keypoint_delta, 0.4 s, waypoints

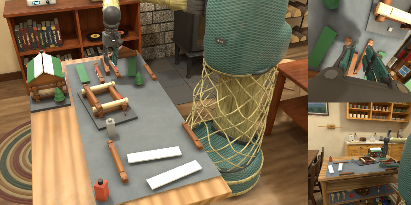R -224 730 1414, -10 99 -5, -91 -11 -40, 29. Base. Camera 851, 0 57 82, 100 1 0

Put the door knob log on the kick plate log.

R520540576495500497494498499 B500500500
